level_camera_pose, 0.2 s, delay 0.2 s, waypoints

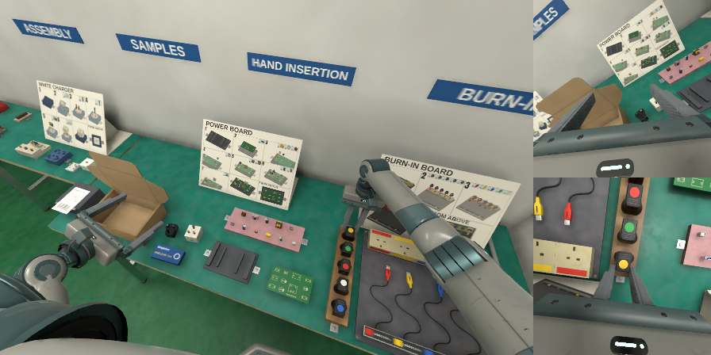R 316 795 451, -7 98 -21, -95 0 32, 32. L -375 600 390, 32 42 85, 80 37 -48, 128. Base. Camera 839, 0 75 66, 100 0 0
R579699363493598479405500532032 L406650348532542585580537452128 B500500500

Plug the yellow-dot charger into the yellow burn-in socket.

R579694363493598479405500532000 B500501500
